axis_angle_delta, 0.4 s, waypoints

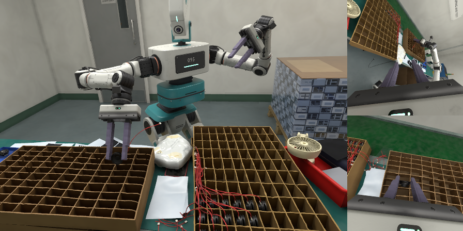R 518 -597 155, 48 -41 -77, -65 -76 0, 39. L 441 14 352, 6 -84 -54, -24 -54 81, 46. Camera 1130 -766 554, -77 49 -41, 56 83 -6

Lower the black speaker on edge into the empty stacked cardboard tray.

right position: 0.6 -0.5 -2.8; rotation: 0.58 0.81 -0.11 0.3; gripper: 3.4
left position: 0.0 0.0 0.0
